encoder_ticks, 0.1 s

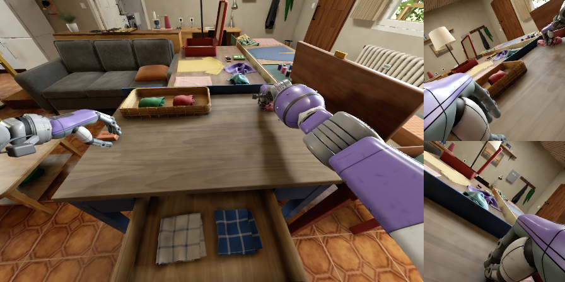R joints 103 20 -51 27 30 -31 28, 829 -316 829, 37 -8 -93, 90 -20 38, 0, tips 16 40 124, 22 49 125, 4 49 127, -13 47 122. L joints 121 84 -94 115 90 -26 5, 535 271 907, 25 -27 -93, -85 39 -34, 26, tips 15 -26 124, 21 -67 126, 4 -68 125, -13 -68 122. Torso joints 323. Base. Head -5 45. Camera 195 -7 1206, 70 -6 -71, -9 -100 0
3225,2277,1468,2359,2385,1699,2369,0,16,40,124,22,49,125,4,49,127,-13,47,122,3422,3007,973,3355,3073,1748,2110,26,15,-26,124,21,-67,126,4,-68,125,-13,-68,122,323,0,0,2048,1991,2560

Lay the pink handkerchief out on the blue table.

3208,2305,1484,2441,2351,1654,2403,1,17,58,118,20,39,121,5,41,123,-13,47,122,3423,3007,974,3356,3072,1746,2111,26,15,-26,124,21,-67,126,4,-68,125,-13,-67,122,323,0,0,2048,1991,2562
